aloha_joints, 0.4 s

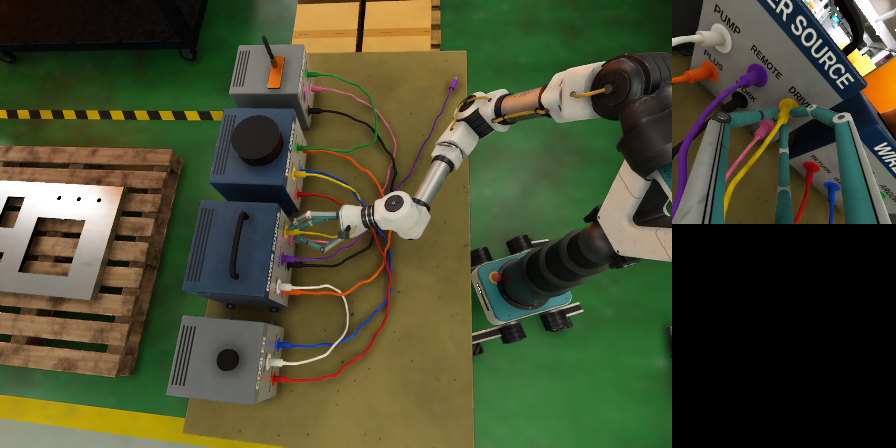R joints 20 35 -45 103 -26 -61 152, 710 -267 116, 90 -23 -36, -16 -96 21, 20, tips 0 -16 199, 14 8 199, -14 8 200. Torso joints 408. Base. Camera 580 96 1089, 2 -34 -94, -96 27 -12
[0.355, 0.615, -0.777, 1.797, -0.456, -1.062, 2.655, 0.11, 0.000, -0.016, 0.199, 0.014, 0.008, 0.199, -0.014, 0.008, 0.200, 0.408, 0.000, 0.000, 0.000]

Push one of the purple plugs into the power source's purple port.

[0.355, 0.617, -0.776, 1.801, -0.454, -1.065, 2.652, 0.00, 0.000, 0.001, 0.193, -0.008, -0.005, 0.190, 0.008, -0.004, 0.190, 0.408, 0.000, 0.000, 0.000]
